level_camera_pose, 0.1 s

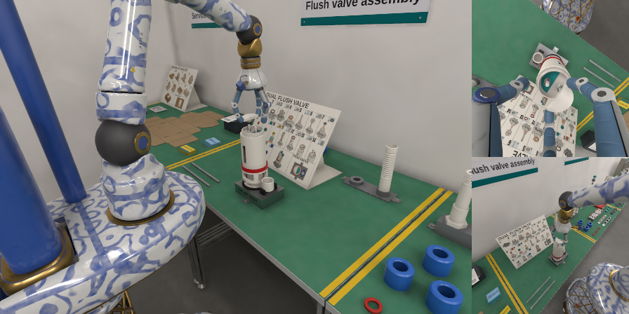R 33 296 866, 0 100 -1, -61 1 79, 68, tips 0 -47 147, 35 18 149, -36 18 149. Base. Camera 593, -4 45 89, 100 8 0
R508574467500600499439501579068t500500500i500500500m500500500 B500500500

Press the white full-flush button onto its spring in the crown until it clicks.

R508575467500600499438500579053i490499498m510498499
